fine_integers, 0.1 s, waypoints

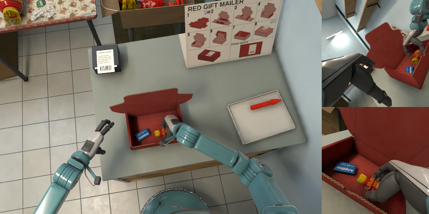R 474 -15 829, -15 26 -95, 99 -2 -16, 40, tips 16 17 124, 21 72 126, 4 72 125. L 466 222 937, 28 -32 -91, -81 42 -40, 96, tips 15 12 123, 22 -106 124, 4 -106 125. Base. Camera 235 53 1952, 30 -6 -95, -18 -98 0
47428,-1452,82925,-20478,-19742,-1109,3983,1557,1686,12449,2128,7182,12557,377,7156,12545,46616,22250,93712,-15143,25760,-6533,9600,1500,1233,12294,2151,-10596,12384,396,-10643,12550,0,0,0

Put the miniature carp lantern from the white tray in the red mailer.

47434,-1500,83043,-20479,-19743,-1109,4310,1557,1486,12449,2200,7316,12551,376,7289,12538,46666,22238,93710,-15241,25821,-6473,9600,1486,1230,12294,2152,-10652,12425,459,-10573,12553,45,-3,1
